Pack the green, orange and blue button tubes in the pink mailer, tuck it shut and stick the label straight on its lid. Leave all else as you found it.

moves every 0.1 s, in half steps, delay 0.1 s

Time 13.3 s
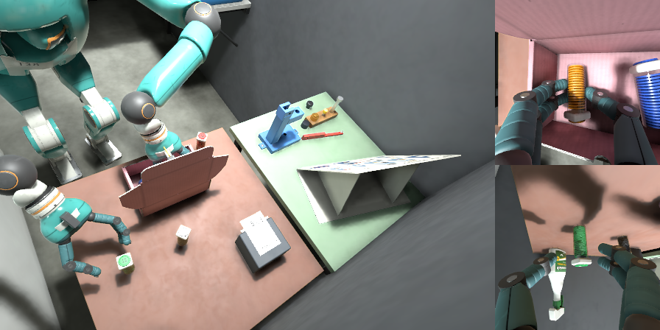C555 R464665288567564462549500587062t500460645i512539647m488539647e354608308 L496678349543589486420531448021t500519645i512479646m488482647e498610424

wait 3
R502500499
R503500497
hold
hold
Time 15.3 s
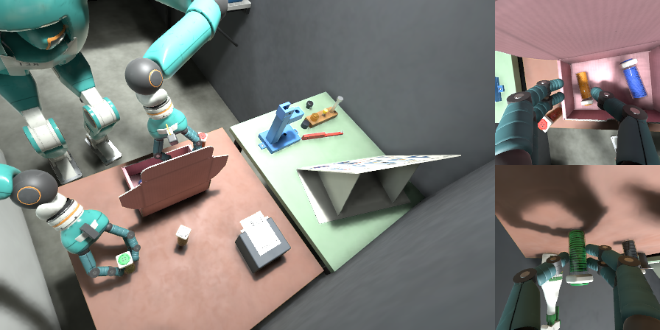C555 R471671285567564463549500587022t500480645i512519646m488519646e362612309 L497659350538590480411530466039t500529646i512472647m488472647e501599432

R462442517506504508500m500496499 L516470513501538502500
R438434529510508512500m500495499 L519470513503536503500
R433430541514512514500 L520472512503536503500
R439428549516512516500 L522472510501538502500
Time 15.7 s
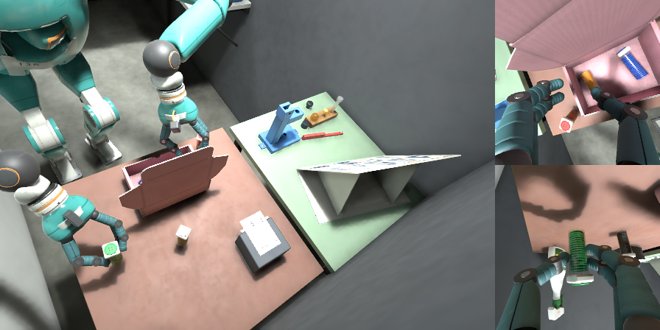C555 R463660288563569463552499586022t500480645i512520647m488519646e355603308 L501652353531591472405530493040t500529646i512472647m488472647e504596441

R457428560516512516500e487440506 L523474512503538500500
R475432573515514518500 L524474513504536502500
R501444585517514520500 L527474511503536503500
R529462593518514519500 L529476510501536502500
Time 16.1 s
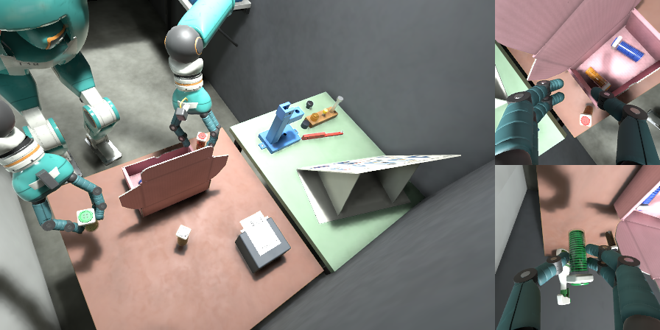C555 R453645301551579466560496580022t500480645i512519647m488519646e351591309 L505646355521592467406528520040t500529646i512472647m488472647e506594448

R552484592520516520500 L532474507501538502500
R564502588521516522500 L534476506504538502500
R570518582521518522500e619498551 L537476500503538500500
R572528576521518522500e617506561 L536480493501538502500e498496491
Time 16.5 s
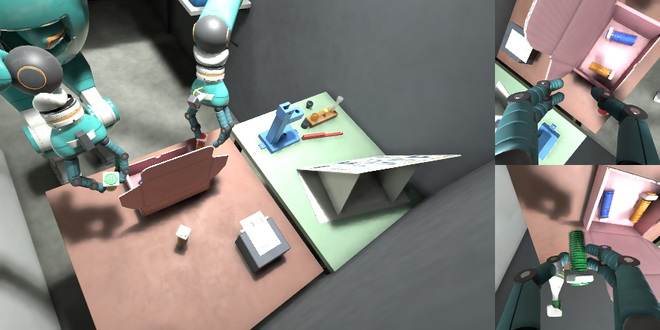C555 R462641320535590473570495572022t500480645i512519647m488519647e371587315 L512641357509593464415526546040t500529646i512472647m488472647e507594452

R571538571519518523500 L534486484501538502500
R570544567521518522500 L531490474503536500500
R563552559521518522500 L521502466503536500500
R555550550520516520500 L515506461501534502500
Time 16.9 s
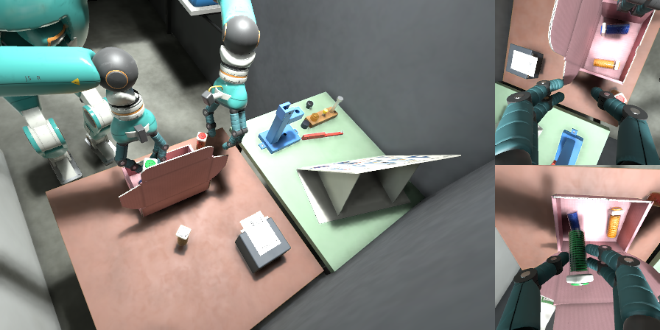C555 R477648336516597484580497561022t500480645i512519647m488519647e396591330 L519638354498594465430524568040t500529646i512472647m488472647e506594447

R535534536514512514500 L509506474501522502500
R514514514 L504502489500510500500
R503502500
hold
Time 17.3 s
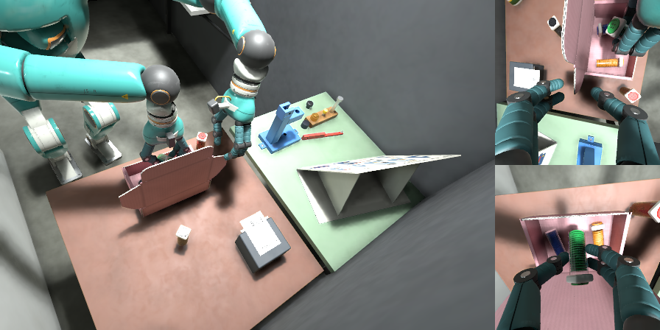C555 R485655344504600493585500553022t500480645i512519647m488519647e409598343 L521639348491594467443522579040t500529646i512472647m488472647e503596438

hold
hold
hold
L502500499
hold
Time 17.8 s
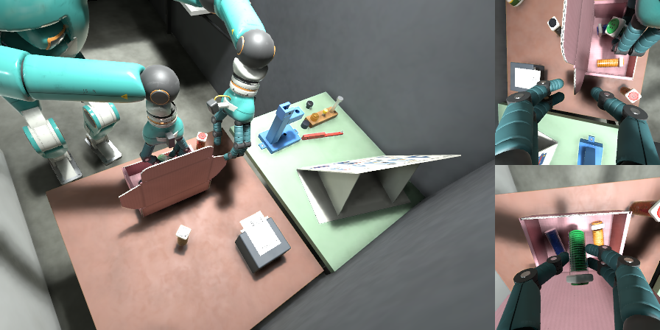C555 R485655344505600493585500553022t500480645i512519647m488519647e409598343 L521638348491594466443523579040t500529646i512472647m488472647e503596438

L502500499
hold
hold
R500532503
R500564506
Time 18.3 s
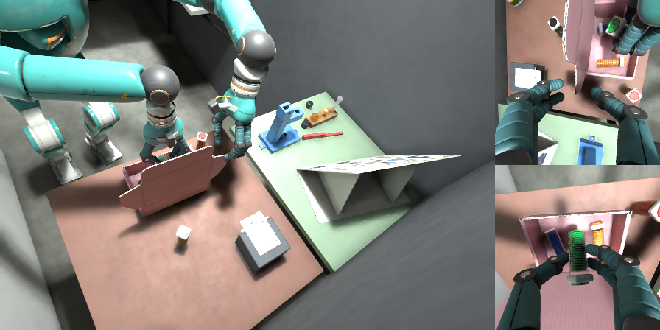C555 R485655344505600493585500553022t500480645i512519647m488519647e409598343 L521639348491594466443523579040t500529646i512472647m488472647e503596438

R500574506e502530499
R501560502e505524503
R506542495
R510532487
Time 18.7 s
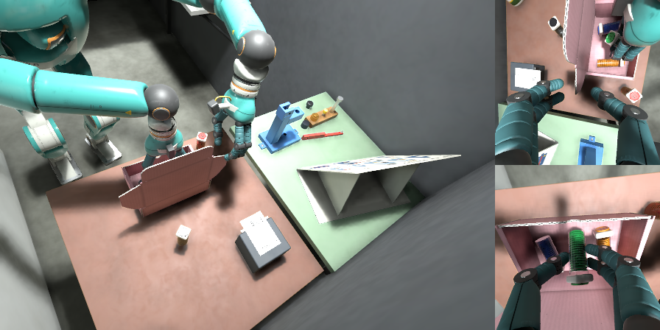C555 R485668344505600493585500553022t500480645i512519647m488519647e409604343 L521638348491594466443523579040t500529646i512472647m488472647e503596438

R510524481
R508526485
R507526489
R503520495
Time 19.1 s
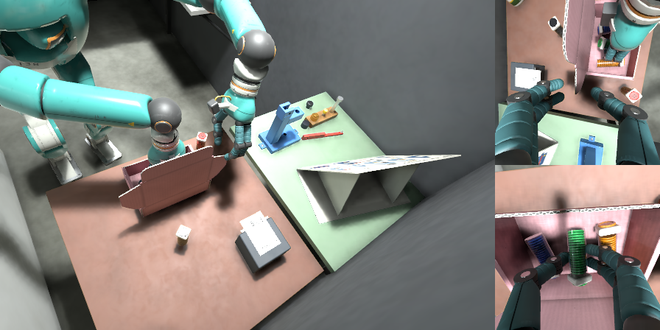C555 R488674341505600493585500553022t500480645i512519646m488520647e411608346 L521638348491594466443523579040t500529646i512472647m488472647e503596438

R500512497
hold
hold
R500502500
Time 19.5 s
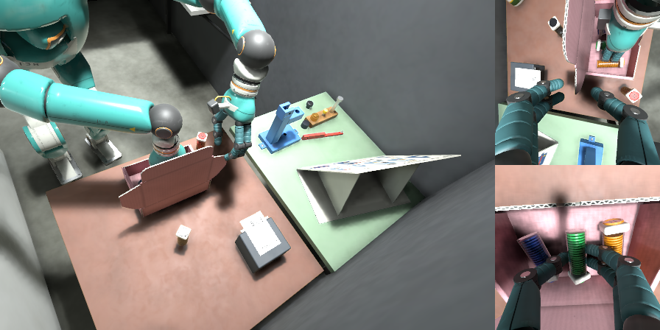C555 R488676340505600493584500554023t500480645i512519646m488520647e411610347 L521638348491594466443523579040t500529646i512472647m488472647e503596438

Rt500505498i500496499m500496498
Rt500502500i500499500m500499500
R500500500t500499500i500501500m500501500
R500494500t500498500i500502500m500502500
R500484500t500497500i500504500m500503500
R502450499t500496500i500504500m500505500
